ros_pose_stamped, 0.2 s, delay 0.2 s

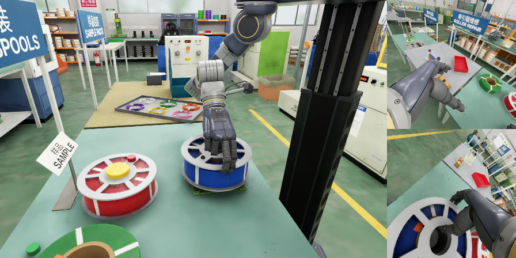R 354 -74 103, 4 1 -100, 53 85 3, 66, tips 15 6 125, 24 87 125, 6 87 125, -10 42 56, -22 42 51. L 390 306 352, 39 -61 -69, -86 -50 -4, 96, tips 15 12 123, 21 -106 124, 4 -106 125, -13 -107 122, -28 -104 102. Base. Camera 746 247 428, -61 -67 -43, -74 67 0
right_pose: {position: {x: 0.3538, y: -0.0736, z: 0.1027}, orientation: {x: 0.275, y: 0.961, z: 0.013, w: 0.018}}
right_gripper: {position: 0.0657}
right_thumb: {thumb_x: 0.0149, thumb_y: 0.0062, thumb_z: 0.1245}
right_index: {index_x: 0.0236, index_y: 0.0866, index_z: 0.1253}
right_middle: {middle_x: 0.0060, middle_y: 0.0870, middle_z: 0.1250}
right_ring: {ring_x: -0.0098, ring_y: 0.0425, ring_z: 0.0560}
right_little: {little_x: -0.0221, little_y: 0.0420, little_z: 0.0510}
left_pose: {position: {x: 0.3897, y: 0.3057, z: 0.3524}, orientation: {x: 0.793, y: -0.465, z: 0.351, w: 0.178}}
left_gripper: {position: 0.0960}
left_thumb: {thumb_x: 0.0150, thumb_y: 0.0120, thumb_z: 0.1231}
left_index: {index_x: 0.0211, index_y: -0.1056, index_z: 0.1242}
left_middle: {middle_x: 0.0040, middle_y: -0.1062, middle_z: 0.1253}
left_ring: {ring_x: -0.0126, ring_y: -0.1069, ring_z: 0.1215}
left_little: {little_x: -0.0282, little_y: -0.1044, little_z: 0.1022}
base: {forward: 0.0000, left: 0.0000, turn_left: 0.000}

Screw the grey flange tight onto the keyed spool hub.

right_pose: {position: {x: 0.3762, y: -0.0986, z: 0.1010}, orientation: {x: 0.523, y: 0.852, z: 0.009, w: 0.019}}
right_gripper: {position: 0.0505}
right_thumb: {thumb_x: 0.0182, thumb_y: 0.0483, thumb_z: 0.1156}
right_index: {index_x: 0.0222, index_y: 0.0667, index_z: 0.1233}
right_middle: {middle_x: 0.0058, middle_y: 0.0642, middle_z: 0.1201}
right_ring: {ring_x: -0.0099, ring_y: 0.0426, ring_z: 0.0557}
right_little: {little_x: -0.0215, little_y: 0.0411, little_z: 0.0513}
left_pose: {position: {x: 0.3901, y: 0.3061, z: 0.3523}, orientation: {x: 0.793, y: -0.465, z: 0.352, w: 0.178}}
base: {forward: 0.0000, left: 0.0002, turn_left: 0.000}
